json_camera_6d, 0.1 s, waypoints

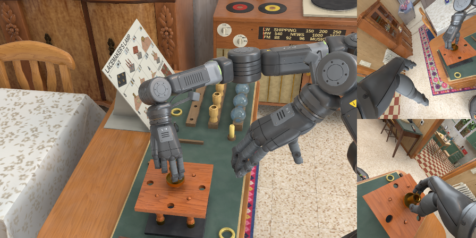R -11 139 1124, 6 79 61, 24 58 -78, 32, tips 15 23 125, 24 70 125, 7 70 125, -10 40 66, -22 39 59. L 172 81 797, 6 79 61, 100 -7 0, 96, tips 15 12 123, 21 -106 124, 4 -106 125, -13 -107 122, -28 -104 102. Base. Camera 994, -6 -79 -61
{"right": {"position": [-0.011, 0.139, 1.124], "rotation": [0.969, -0.193, 0.154, 0.239, 0.580, -0.779], "gripper": 0.032, "thumb": [0.015, 0.023, 0.125], "index": [0.024, 0.070, 0.125], "middle": [0.007, 0.070, 0.125], "ring": [-0.010, 0.040, 0.066], "little": [-0.022, 0.039, 0.059]}, "left": {"position": [0.172, 0.081, 0.797], "rotation": [-0.044, -0.611, 0.790, 0.997, -0.072, -0.001], "gripper": 0.096, "thumb": [0.015, 0.012, 0.123], "index": [0.021, -0.106, 0.124], "middle": [0.004, -0.106, 0.125], "ring": [-0.013, -0.107, 0.122], "little": [-0.028, -0.104, 0.102]}, "base": [0.000, 0.000, 0.000]}

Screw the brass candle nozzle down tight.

{"right": {"position": [-0.011, 0.140, 1.125], "rotation": [0.970, -0.192, 0.153, 0.238, 0.582, -0.778], "gripper": 0.031, "thumb": [0.015, 0.025, 0.125], "index": [0.024, 0.068, 0.125], "middle": [0.007, 0.068, 0.125], "ring": [-0.010, 0.041, 0.065], "little": [-0.021, 0.038, 0.059]}, "left": {"position": [0.172, 0.082, 0.796], "rotation": [-0.045, -0.611, 0.791, 0.997, -0.075, -0.001], "gripper": 0.096, "thumb": [0.015, 0.012, 0.123], "index": [0.021, -0.106, 0.124], "middle": [0.004, -0.106, 0.125], "ring": [-0.013, -0.107, 0.122], "little": [-0.028, -0.104, 0.102]}, "base": [0.000, 0.000, 0.000]}
